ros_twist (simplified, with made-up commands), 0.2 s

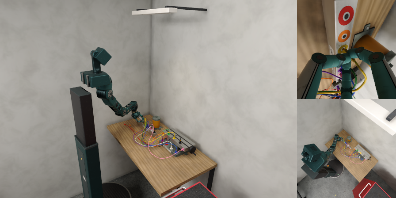R 593 150 914, 53 -41 -74, 58 -46 67, 0, tips 0 1 144, 9 5 150, -10 6 150. Base. Camera -559 -1320 1940, 59 71 -37, 77 -64 2

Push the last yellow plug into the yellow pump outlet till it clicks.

twist: {linear: {x: 0.000, y: 0.001, z: 0.022}, angular: {x: 0.00, y: 0.00, z: 0.00}}
gripper: {position: 0.000}
thumb: {thumb_x: 0.000, thumb_y: -0.143, thumb_z: 0.088}
index: {index_x: 0.168, index_y: 0.098, index_z: 0.160}
middle: {middle_x: -0.167, middle_y: 0.095, middle_z: 0.155}
cmd_vel: {linear: {x: 0.000, y: 0.000}, angular: {z: 0.00}}
